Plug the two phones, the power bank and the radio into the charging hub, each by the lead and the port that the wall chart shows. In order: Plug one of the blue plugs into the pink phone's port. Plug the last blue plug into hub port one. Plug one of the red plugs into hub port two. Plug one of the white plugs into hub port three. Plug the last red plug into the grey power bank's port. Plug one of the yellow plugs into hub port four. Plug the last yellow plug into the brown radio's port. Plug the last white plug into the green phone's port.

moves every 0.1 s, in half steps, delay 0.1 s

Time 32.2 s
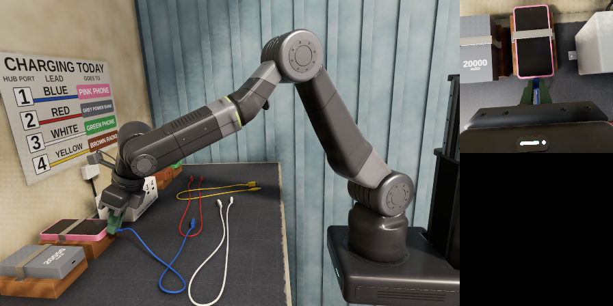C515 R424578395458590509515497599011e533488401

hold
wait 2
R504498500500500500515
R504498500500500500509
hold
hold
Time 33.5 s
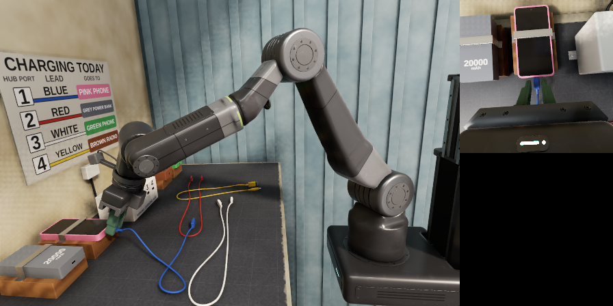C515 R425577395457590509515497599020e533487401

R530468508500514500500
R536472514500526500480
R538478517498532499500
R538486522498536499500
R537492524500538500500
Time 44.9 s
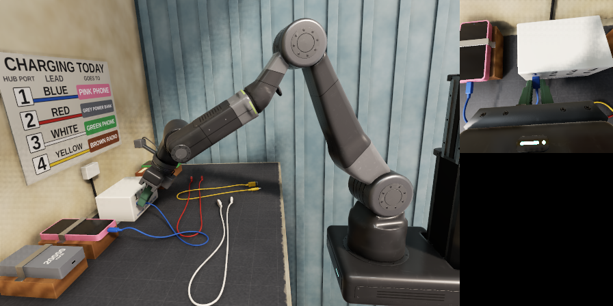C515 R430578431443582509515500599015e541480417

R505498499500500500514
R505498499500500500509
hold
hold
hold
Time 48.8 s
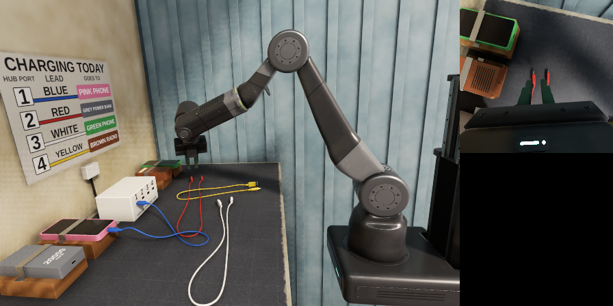C515 R459574498492589545599500517018e539482436

R512524528499516502500
R507514511
R505502503500502500500
hold
hold
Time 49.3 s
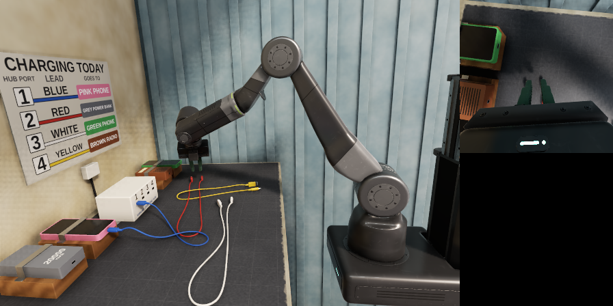C515 R461579504497589545600500507018e536485440

hold
hold
R501498498
R502498497
hold
R501498498
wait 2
R500508493500494500500
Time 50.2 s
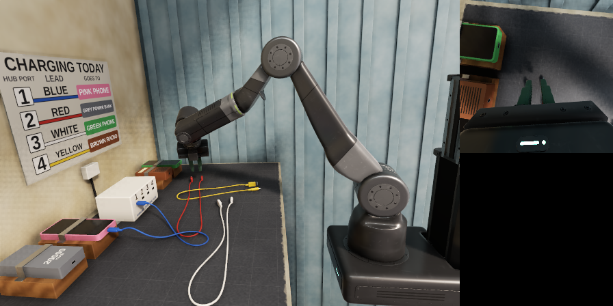C515 R461579503497589545600500507018e536485439

R500516488500490500500
R500520488500488500500
R500518493500488500500
R500518496500492500500
R498514499501496503500
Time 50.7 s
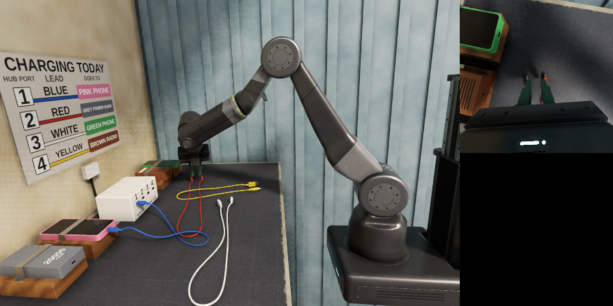C515 R461583501493589544599500516018e536485439

R489508499498498515500
R480504495494500527500
R475512495493500533500
R480518495493500533500
R478512494495500520500
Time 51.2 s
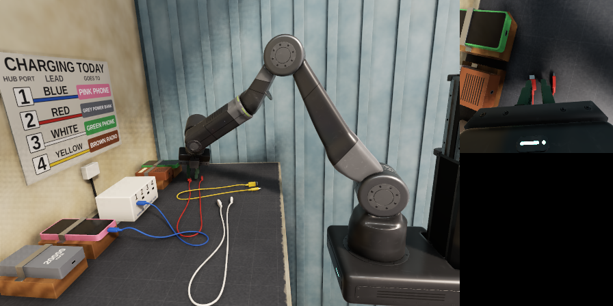C515 R456586500475588541597520516018e538484439

R473502491499500506500
R475502491502500488500
R491504492506500473500
R497506494505500466500
R499506495504500468500
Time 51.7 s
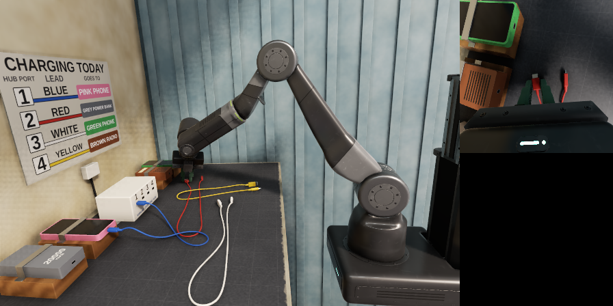C515 R451587499481589542598513517018e533487439

R500504496505500480500
hold
hold
R503502499500500500482
hold
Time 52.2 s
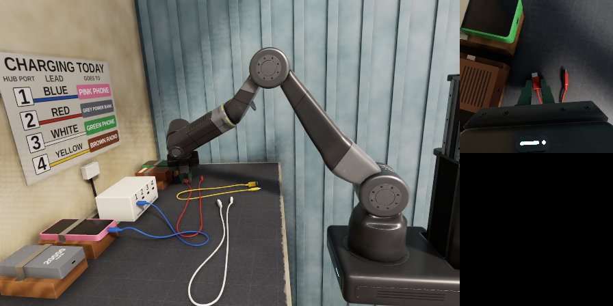C515 R451588498492589545599500517018e528491439

hold
hold
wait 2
R503500499
R503492499
R503482499
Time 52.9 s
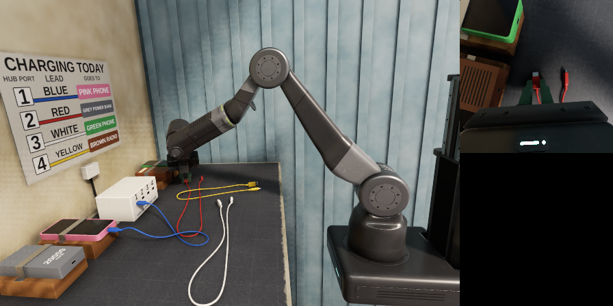C515 R451588498493589545599500517015e528491439

R502462501
R500452500
R501456498
R501468498
R503482499
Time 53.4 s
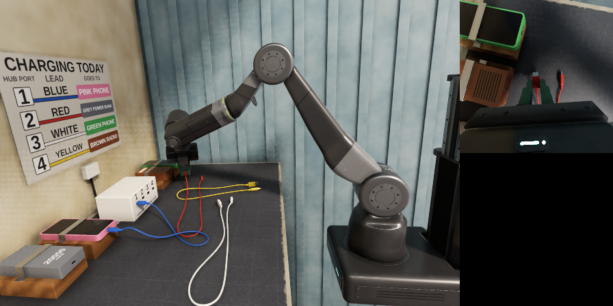C515 R451580498493589544599500517015e531488438

hold
R503498499
hold
R501496498
R499490490500494500500
R499480478500486500500
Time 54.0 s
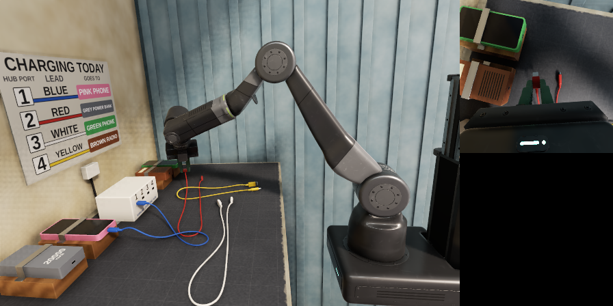C515 R451577498493589545599500517015e532488437

R499472462500476500500
R496470451502468501500
R495476444502464501500
R494482439502464501500
R494488439502464501500
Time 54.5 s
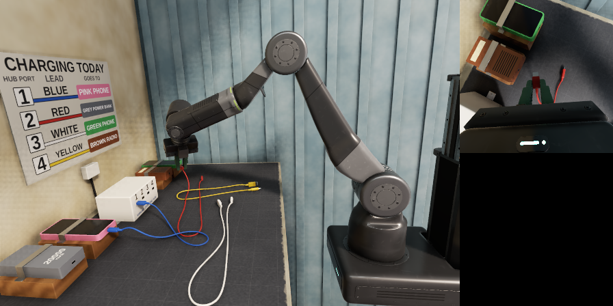C515 R449571488482589542592500539015e538482433

R495494437500464500500
R495496437500464500500
R494498439502464501500
R494500439502464501500
R495500437502464501500
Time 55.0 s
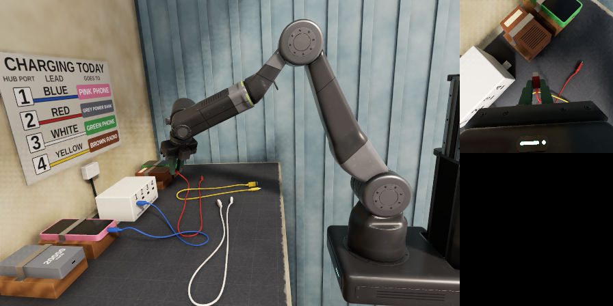C515 R447570472469588536574499567015e544478427

R495498437502464501500
R494498439502466501500
R494500439500466500500
R494500439500464500500
R494502439501464503500
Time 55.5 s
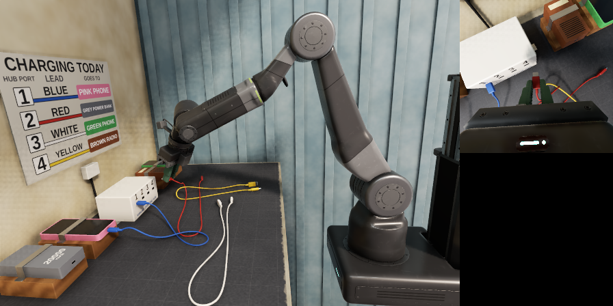C515 R444570455459587525549498587015e548476423

R491506439501464503500
R487516442499466502500
R484526452500470500500
R486530471500480500500
R489526487
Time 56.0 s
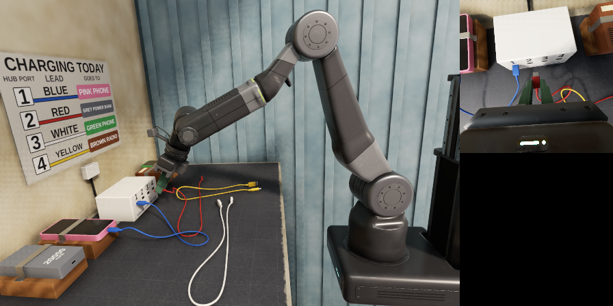C515 R441574440452587512519497598015e548476420

R495516497
hold
hold
hold
hold
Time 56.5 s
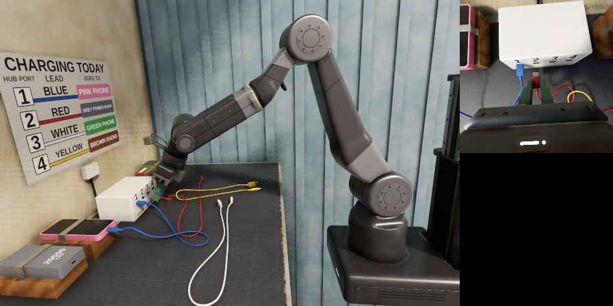C515 R439578438451587510515498599015e545478419

hold
R503498502
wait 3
R489500503501500503500
R480500507
R480500507502500501500
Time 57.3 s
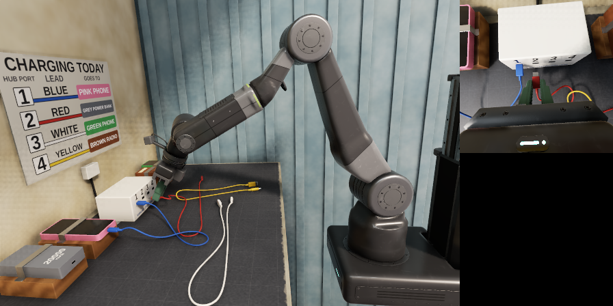C515 R438578439451586510515498599015e545478419

R485498505
R487496502
R487498502
R480500502
R473498503
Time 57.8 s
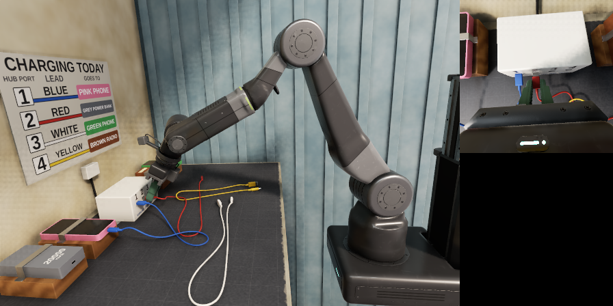C515 R434578440450586510515497599015e541480420

R477498503
hold
R492498502
R497498501
R500498500
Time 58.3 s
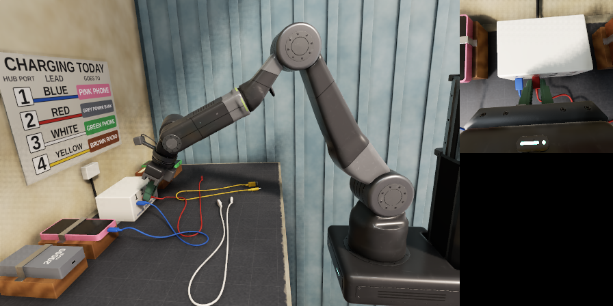C515 R432578440452587510515497599015e539481420

hold
hold
R502498501
R503498499
hold
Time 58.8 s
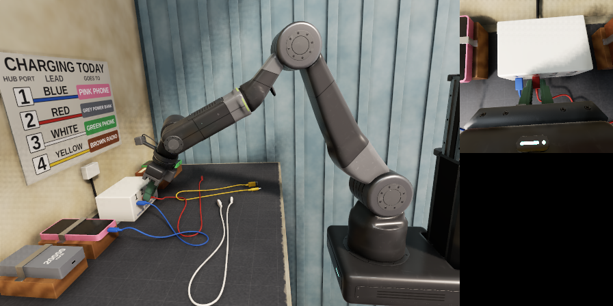C515 R432578440450586510515497599015e539481420

hold
hold
hold
R504498500
hold
hold
R505498499500500500514
R505498499500500500509
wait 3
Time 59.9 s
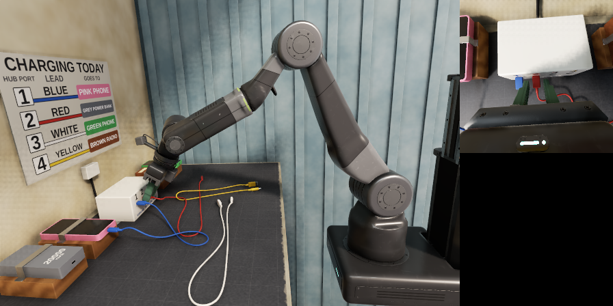C515 R432578440450586511515497599029e540481420

hold
hold
R502498501500500500505
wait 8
R500498500
hold
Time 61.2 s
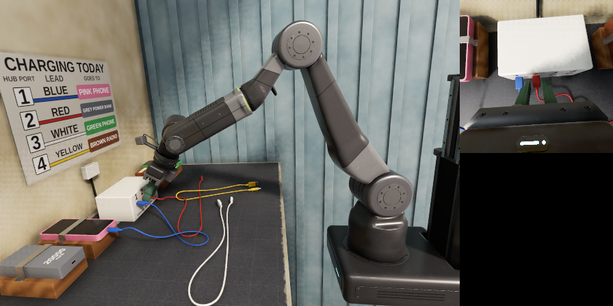C515 R432578440450586510515497599024e540481420

R502500501
hold
hold
R510486499
R522474499500502500500
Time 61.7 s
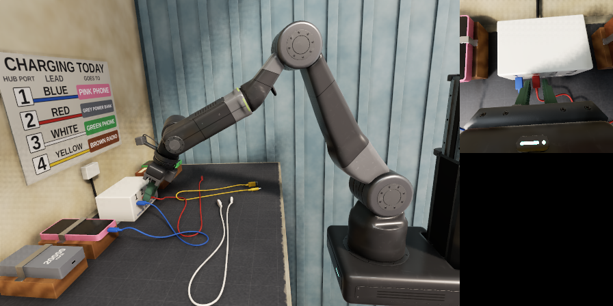C515 R432578440450586510515497599024e540481420

R539468500498512499500
R552470502498522499494
R560478504499530497500
R563486506498536496500
R564492509498538496504
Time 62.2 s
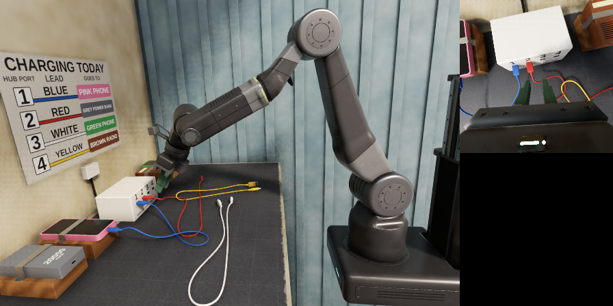C515 R444571440454587518533498595024e550475419

R566496510498538496500
R564498509499536497500
R564498509498536499500
R564500509497536498500
R566500510497536498500
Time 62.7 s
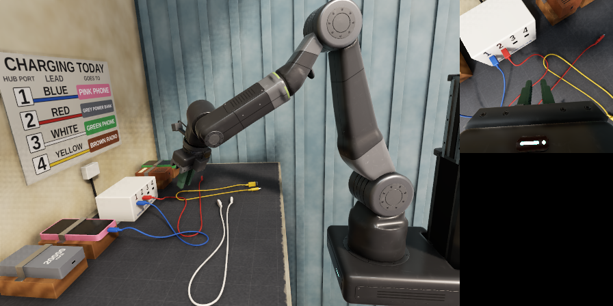C515 R461570443464588530563499578018e560472418

R565500512497538498500
R563502511497538498500
R561508510497536498500
R562514508497536498500
R560520509497536498500
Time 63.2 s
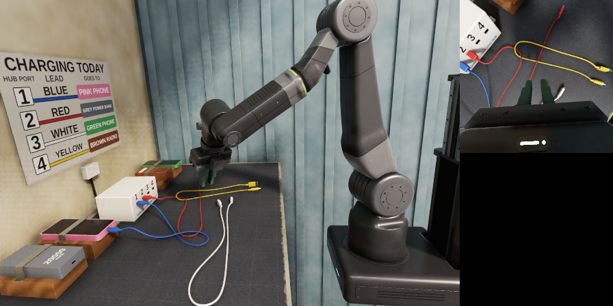C515 R478572445477590538585500553018e567469418

R555526508497536498500
R543530506497528498500
R529526502498518499500
R515516502
R504504500500502500500
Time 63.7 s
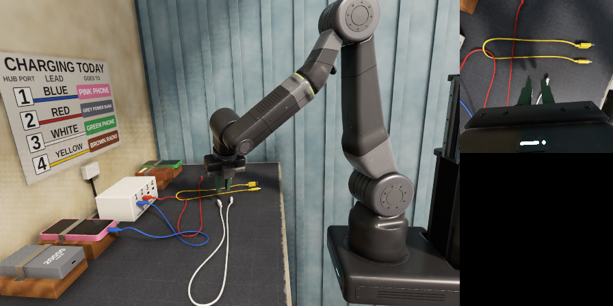C515 R489578446487591540595500530018e568469418

hold
hold
R504508493
R508518486500502500500
R507522488
R504520493
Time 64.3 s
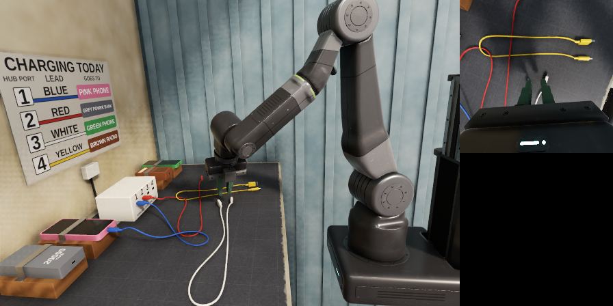C515 R490581445488591540596500529018e567469417

R502518497
R499516497499500502500
R489508496495500513500
R478506494491500527500
R473512494488500532500
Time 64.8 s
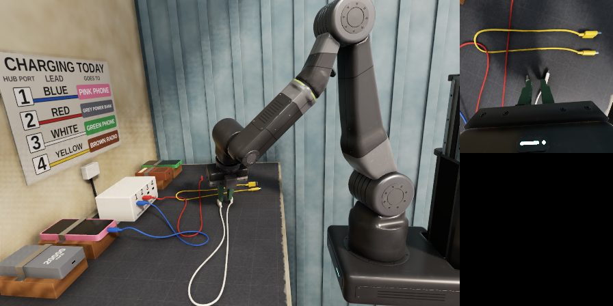C515 R489584444484591539596504529017e566470417

R480518495489500531500
R477512492494500519500
R473504487497500505500
R476502489504500489500
R490506494509500473500
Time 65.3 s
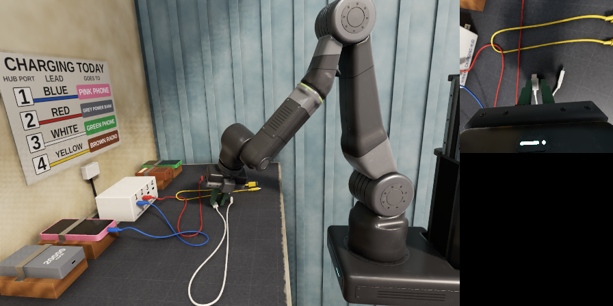C515 R482587441466588533593525527018e565470417

R497508494510500467500
R499508495509500468500
R500504496506500481500
hold
R500502500500500500482
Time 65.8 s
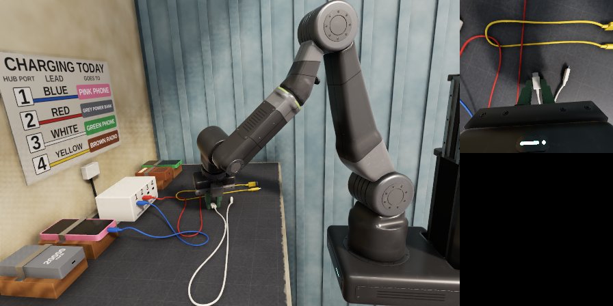C515 R480588440488591540596500528018e555473414

hold
hold
hold
hold
R502494501
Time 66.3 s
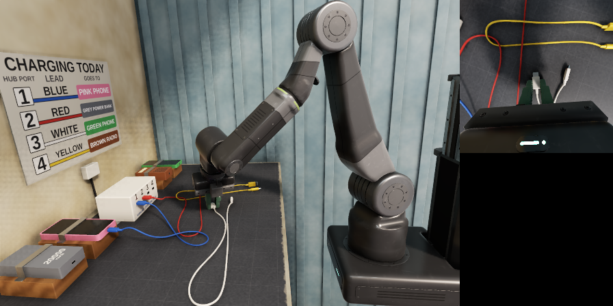C515 R480588440488591540596500528015e555473414

R502482501
R502464501
R503452502
R502456501
R502468501
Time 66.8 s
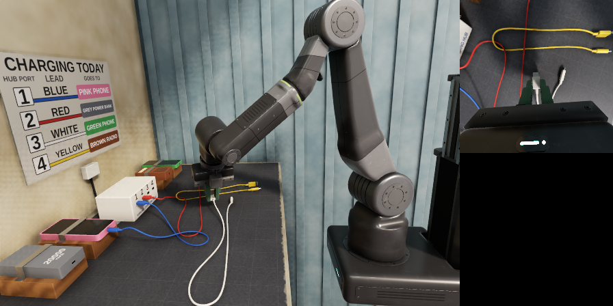C515 R480580440488591540596500529015e559472415

R502484501
hold
hold
hold
hold
R496490500500492500500
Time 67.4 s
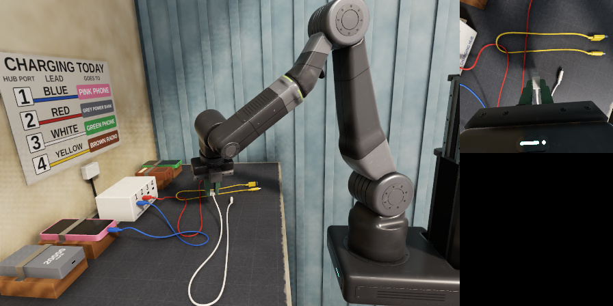C515 R480578440488591540596500528015e562471415

R487482502500484500500
R476480505500474500500
R468484507500468500500
R463488509502464501500
R461490508502464501500
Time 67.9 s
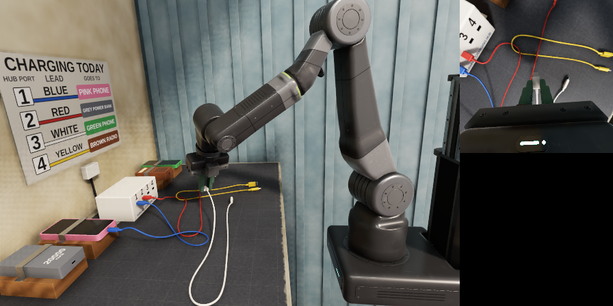C515 R475574441480591537588500548015e563470416

R461494508502464501500
R463496509501464503500
R461498508501464503500
R461498508500464500500
R461502508500464500500
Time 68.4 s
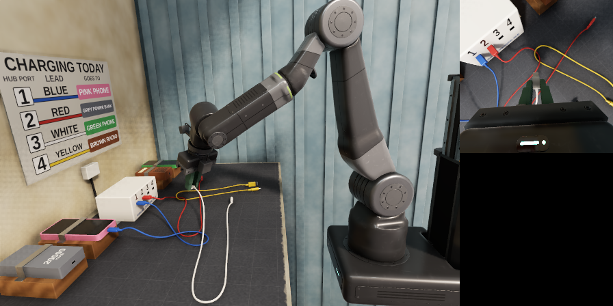C515 R464573443468590529567500574015e560471418

R461502508502464501500
R461504508502464501500
R461504508501464503500
R461506508499464502500
R462506506500464500500
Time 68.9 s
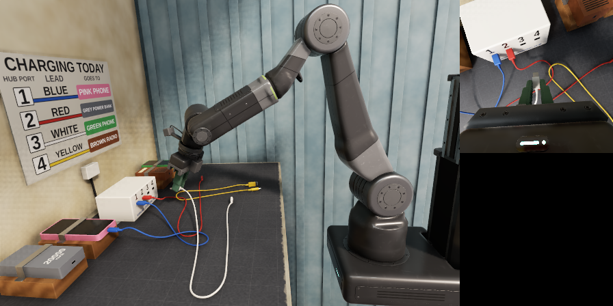C515 R453574445460590518539499592015e554473420

R459508507502466501500
R459510507501470503500
R464510507499480502500
R470508504
R484506500
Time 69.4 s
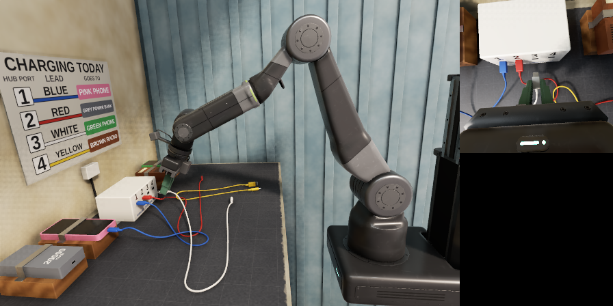C515 R442577447456590507515500599015e546477423

hold
hold
hold
R490498506502500501500
R481498510
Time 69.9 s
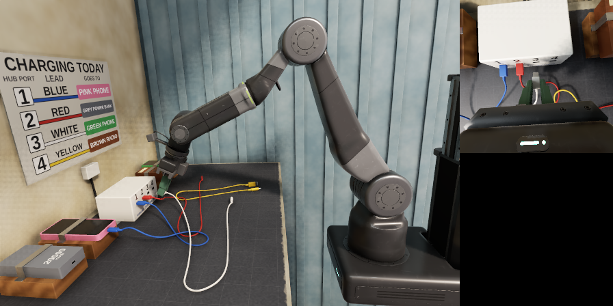C515 R440578447456590507515500599015e544478423

R482500508
R486498504500502500500
R490496501
R488498500
R480498502
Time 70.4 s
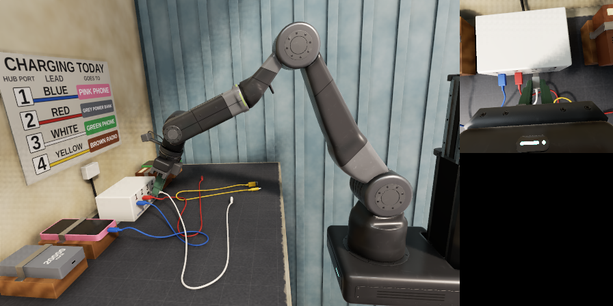C515 R436578449456590508516499599015e540480424

R472498505
R476498505
R486498504
R496498502
R502498501
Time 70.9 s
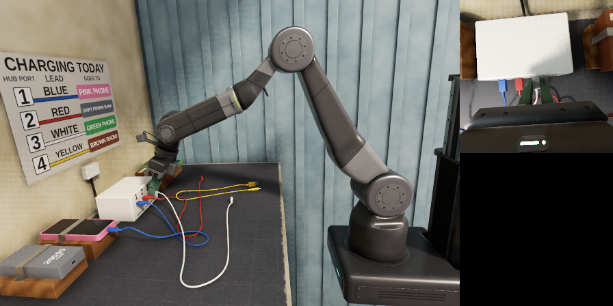C515 R433578449457590507515499599015e537482424

hold
R502498501502500501500
hold
hold
R503498502
R504498500
